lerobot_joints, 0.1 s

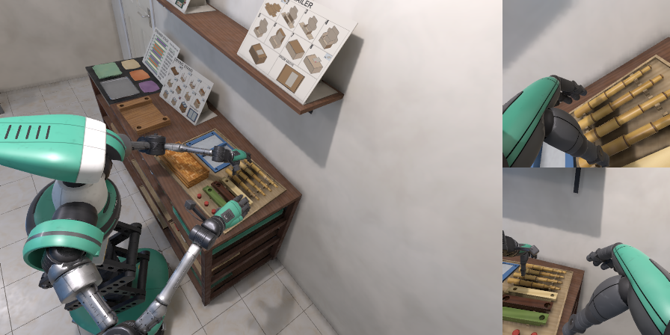R joints 69 55 -48 114 -99 44 -147, 530 -55 341, 10 64 -77, 84 36 41, 96, tips 15 -12 123, 21 106 124, 4 106 125, -13 107 122, -28 104 102. L joints 51 41 -39 91 11 -81 62, 645 327 142, 20 13 -97, -80 -55 -24, 96, tips 15 9 124, 21 -102 125, 4 -102 125, -12 -102 122, -28 -102 104. Torso joints 248. Base. Camera 421 -645 1191, 19 67 -72, 98 -14 12
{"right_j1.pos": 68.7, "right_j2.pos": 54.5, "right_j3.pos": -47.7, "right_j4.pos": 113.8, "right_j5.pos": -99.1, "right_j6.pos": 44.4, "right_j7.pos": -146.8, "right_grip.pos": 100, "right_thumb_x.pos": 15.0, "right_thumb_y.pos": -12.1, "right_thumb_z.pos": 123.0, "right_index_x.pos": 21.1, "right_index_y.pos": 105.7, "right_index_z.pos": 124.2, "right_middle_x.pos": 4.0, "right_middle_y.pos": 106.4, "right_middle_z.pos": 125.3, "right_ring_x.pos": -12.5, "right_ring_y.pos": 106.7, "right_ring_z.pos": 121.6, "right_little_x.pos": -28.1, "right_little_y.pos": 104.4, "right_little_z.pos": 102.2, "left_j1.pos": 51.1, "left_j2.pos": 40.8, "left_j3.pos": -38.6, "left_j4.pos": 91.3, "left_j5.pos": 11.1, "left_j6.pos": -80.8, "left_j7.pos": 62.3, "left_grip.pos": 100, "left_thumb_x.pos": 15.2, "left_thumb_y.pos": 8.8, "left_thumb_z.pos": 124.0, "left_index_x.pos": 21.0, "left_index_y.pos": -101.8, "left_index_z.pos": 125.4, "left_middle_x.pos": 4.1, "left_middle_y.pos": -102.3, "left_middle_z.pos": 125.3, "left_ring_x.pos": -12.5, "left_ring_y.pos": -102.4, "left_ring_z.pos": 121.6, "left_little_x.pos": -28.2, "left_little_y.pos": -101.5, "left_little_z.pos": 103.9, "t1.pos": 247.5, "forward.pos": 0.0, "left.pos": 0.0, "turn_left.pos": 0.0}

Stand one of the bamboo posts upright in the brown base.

{"right_j1.pos": 68.7, "right_j2.pos": 54.5, "right_j3.pos": -47.8, "right_j4.pos": 113.8, "right_j5.pos": -99.1, "right_j6.pos": 44.4, "right_j7.pos": -146.8, "right_grip.pos": 100, "right_thumb_x.pos": 14.9, "right_thumb_y.pos": -12.0, "right_thumb_z.pos": 123.1, "right_index_x.pos": 21.1, "right_index_y.pos": 105.6, "right_index_z.pos": 124.3, "right_middle_x.pos": 3.9, "right_middle_y.pos": 106.3, "right_middle_z.pos": 125.3, "right_ring_x.pos": -12.6, "right_ring_y.pos": 106.7, "right_ring_z.pos": 121.6, "right_little_x.pos": -28.2, "right_little_y.pos": 104.3, "right_little_z.pos": 102.2, "left_j1.pos": 50.3, "left_j2.pos": 40.8, "left_j3.pos": -38.8, "left_j4.pos": 91.1, "left_j5.pos": 10.4, "left_j6.pos": -80.1, "left_j7.pos": 62.9, "left_grip.pos": 78, "left_thumb_x.pos": 15.2, "left_thumb_y.pos": -3.2, "left_thumb_z.pos": 124.0, "left_index_x.pos": 21.0, "left_index_y.pos": -89.8, "left_index_z.pos": 125.4, "left_middle_x.pos": 4.1, "left_middle_y.pos": -90.3, "left_middle_z.pos": 125.3, "left_ring_x.pos": -12.5, "left_ring_y.pos": -90.4, "left_ring_z.pos": 121.7, "left_little_x.pos": -27.2, "left_little_y.pos": -92.5, "left_little_z.pos": 107.9, "t1.pos": 247.5, "forward.pos": 0.0, "left.pos": 0.0, "turn_left.pos": 0.0}
